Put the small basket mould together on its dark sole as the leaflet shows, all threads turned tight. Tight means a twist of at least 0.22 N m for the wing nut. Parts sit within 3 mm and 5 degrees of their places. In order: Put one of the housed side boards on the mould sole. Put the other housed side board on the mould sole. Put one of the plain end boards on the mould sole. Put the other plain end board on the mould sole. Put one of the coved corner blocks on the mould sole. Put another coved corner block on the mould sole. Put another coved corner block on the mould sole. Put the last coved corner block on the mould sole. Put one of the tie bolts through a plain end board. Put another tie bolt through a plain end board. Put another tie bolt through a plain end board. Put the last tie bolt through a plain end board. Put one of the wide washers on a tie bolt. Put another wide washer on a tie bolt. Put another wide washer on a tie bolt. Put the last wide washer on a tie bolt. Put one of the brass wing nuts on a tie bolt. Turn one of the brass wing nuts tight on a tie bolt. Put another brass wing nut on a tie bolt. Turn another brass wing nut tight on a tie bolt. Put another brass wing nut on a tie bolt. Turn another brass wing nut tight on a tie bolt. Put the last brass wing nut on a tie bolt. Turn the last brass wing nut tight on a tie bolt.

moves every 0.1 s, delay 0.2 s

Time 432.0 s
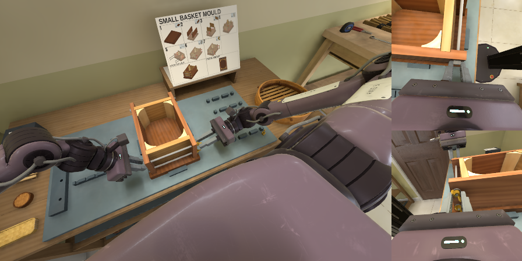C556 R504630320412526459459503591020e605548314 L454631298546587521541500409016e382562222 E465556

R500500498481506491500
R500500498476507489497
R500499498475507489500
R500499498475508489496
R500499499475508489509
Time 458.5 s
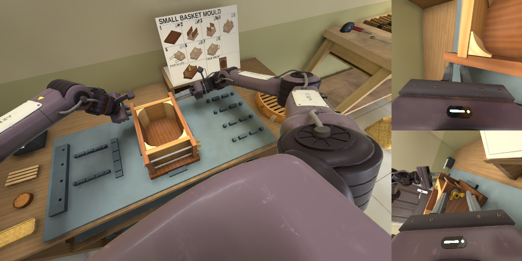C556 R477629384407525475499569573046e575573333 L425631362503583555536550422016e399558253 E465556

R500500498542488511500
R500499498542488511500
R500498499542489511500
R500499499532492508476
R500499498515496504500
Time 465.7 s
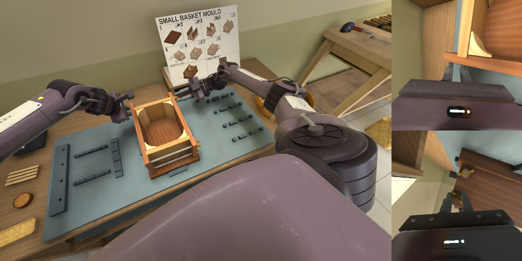C556 R477630384407526475535552422022e570580332 L425631362503583555536550422016e399558253 E465556

R500497497551486513500
R500498497551486513500
R500498497551486513500
R500498498551486513500
R500499498551486513500
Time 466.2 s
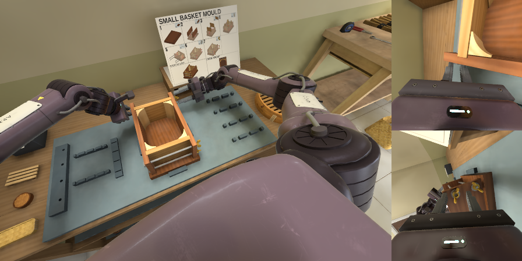C556 R477629384407526475525596510046e574575332 L425631362503583555536550422016e399558253 E465556

R500499498551486514500
R499499498550486514500
R499499498551486513500
R500498499551486513500
R500499499551486513500
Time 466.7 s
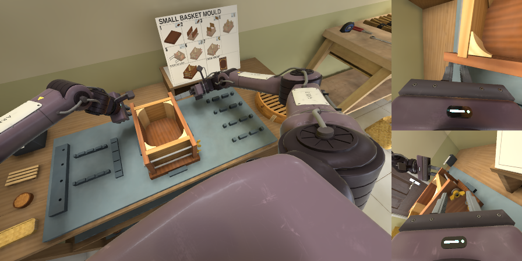C556 R476630383407526475489546588046e575571333 L425631362503583555536550422016e399558253 E465556

R500499498551486513500
R500499498551486513500
R500499499547487513477
R500499499529492508500
R500499498510497502500
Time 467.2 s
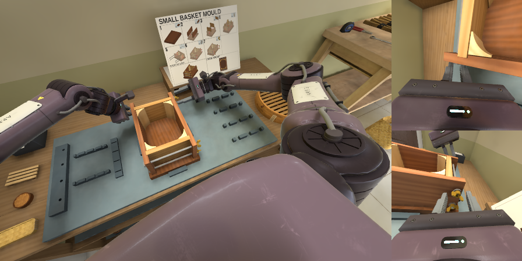C556 R477630384407526475465452581046e574568335 L425631362503583555536550422016e399558253 E465556

hold
hold
hold
R500499498496501499500
R500499499478506495500
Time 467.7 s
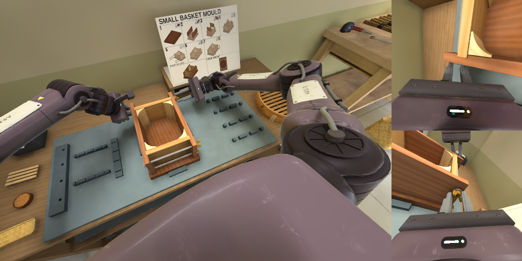C556 R477630384407526475464445575023e574567335 L425631362503583555536550422016e399558253 E465556

R499500499459511490500
R499500498451514487500
R500500498449514486500
R501500498449514486500
R500499498449514486500
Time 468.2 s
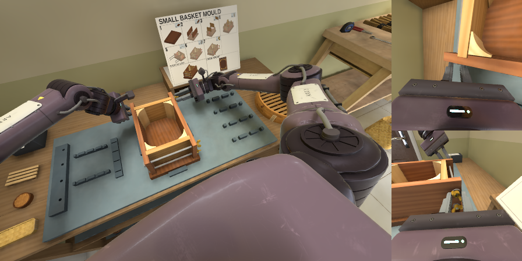C556 R476630384407526475478514596023e575570334 L425631362504583555536550421016e399558253 E465556

R500499498450514487500
R500498498450514487500
R500499498449514486500
R499499499449514486500
R499499499449514487497e487512500
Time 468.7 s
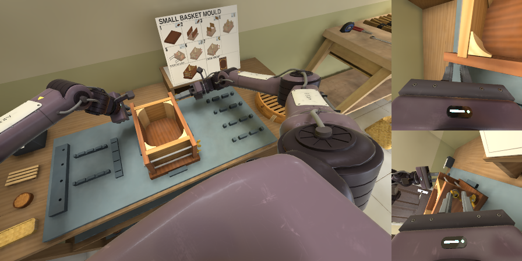C556 R477630384407526474513590542023e574574333 L425631362503583555536550421016e399558253 E465556

R500499499450515487500
R500499498450514486496
R500499498449514486490
R499500498449514487500
R499500497456512489506
